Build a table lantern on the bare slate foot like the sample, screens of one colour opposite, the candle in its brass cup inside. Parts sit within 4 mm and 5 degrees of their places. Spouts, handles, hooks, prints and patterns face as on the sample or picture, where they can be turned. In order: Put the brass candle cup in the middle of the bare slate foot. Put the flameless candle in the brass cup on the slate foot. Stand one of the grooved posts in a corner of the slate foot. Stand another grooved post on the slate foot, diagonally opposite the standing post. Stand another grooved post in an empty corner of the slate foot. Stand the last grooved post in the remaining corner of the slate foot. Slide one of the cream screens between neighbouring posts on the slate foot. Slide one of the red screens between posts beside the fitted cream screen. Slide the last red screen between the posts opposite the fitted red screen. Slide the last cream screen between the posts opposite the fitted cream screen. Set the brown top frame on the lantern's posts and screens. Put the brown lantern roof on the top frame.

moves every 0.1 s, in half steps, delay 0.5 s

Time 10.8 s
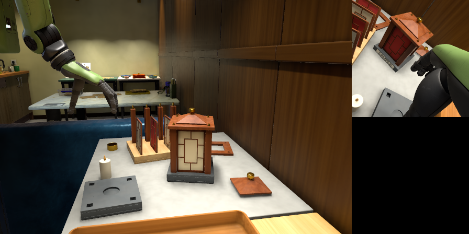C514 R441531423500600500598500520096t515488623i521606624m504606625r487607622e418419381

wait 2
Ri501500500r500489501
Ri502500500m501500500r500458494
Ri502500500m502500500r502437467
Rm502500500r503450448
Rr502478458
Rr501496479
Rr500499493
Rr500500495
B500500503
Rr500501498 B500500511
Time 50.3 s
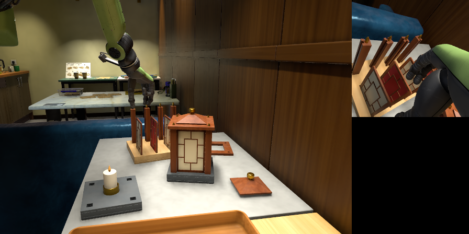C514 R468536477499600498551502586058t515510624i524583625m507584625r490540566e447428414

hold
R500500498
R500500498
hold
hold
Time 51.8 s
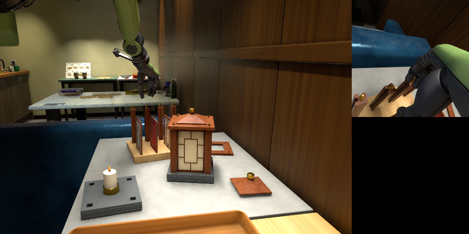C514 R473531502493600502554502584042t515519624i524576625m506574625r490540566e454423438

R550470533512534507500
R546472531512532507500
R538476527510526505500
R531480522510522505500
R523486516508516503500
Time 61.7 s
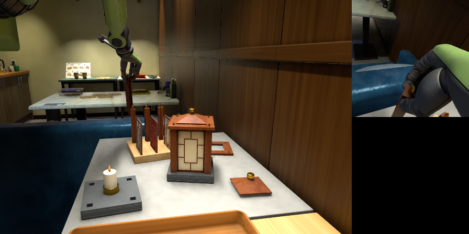C514 R447522512478595521549492587015t516531624i523561625m507561625r490543556e452430427

R498504498498500502500
hold
hold
hold
B500500494
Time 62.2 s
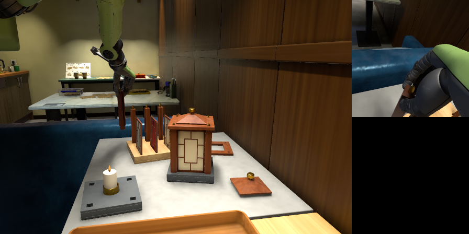C514 R443533504477596515550498587015t516531624i523561625m507561625r490543556e452435424

B500500484
B500500471
B500500460
B500500449
R500500498 B500500440
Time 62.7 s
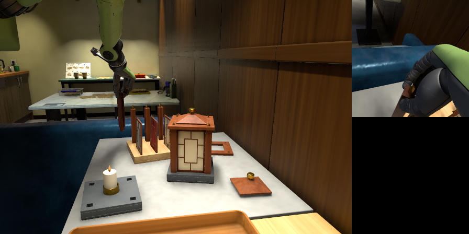C514 R443533504476596515550499587015t516531624i523561625m507561625r490543556e452435424

B500500433
Ri499490497m499489495 B500500428
B500500424
B500500421
B500500421
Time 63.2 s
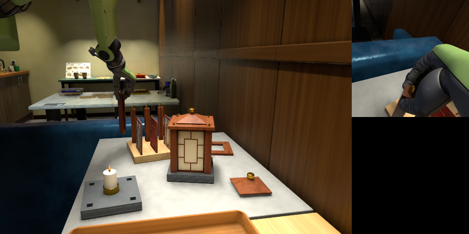C514 R447533488478596518561499579015t516531624i523561625m507561625r490543556e444435406

B500500422
B500500426
B500500430
B500500437
B500500446
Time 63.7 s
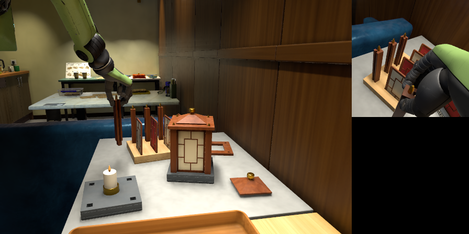C514 R449533454484596523581499559015t516532624i524561625m506561625r490543556e422435376

B500500456
B500500467
B500500478
B500500490
R500498502
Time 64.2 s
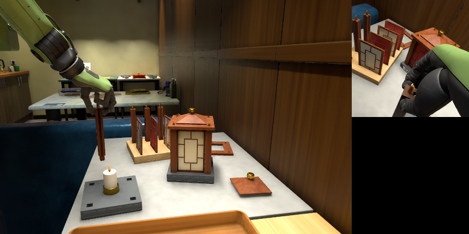C514 R442533424491596527593499536015t516532624i524561625m506561625r490543556e397435355

hold
hold
R500500502
hold
hold
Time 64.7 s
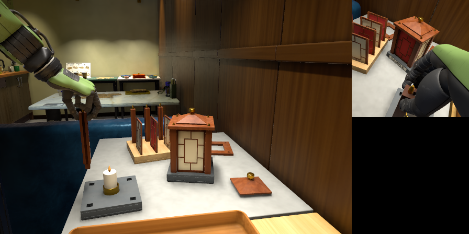C514 R437533414493596527596499528015t516532624i524561625m506561625r490543556e389435351

hold
R500502500
R500514500e500514500
R500532500e500532500
R500544502e500542500
